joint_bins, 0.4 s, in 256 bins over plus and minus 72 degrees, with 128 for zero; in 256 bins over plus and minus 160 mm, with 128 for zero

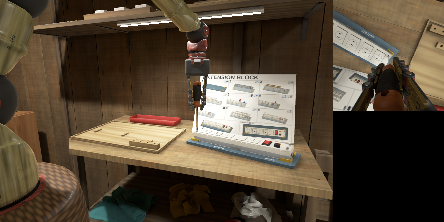R joints 4 24 23 72 0 61 -40, 700 -48 958, 1 0 -100, -58 81 -1, 27. Torso joints 140. Base. Camera -48 -530 1130, 74 64 -21, 65 -76 -2

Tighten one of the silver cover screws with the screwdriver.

128 128 128 128 128 128 216 0 128 128 128 128
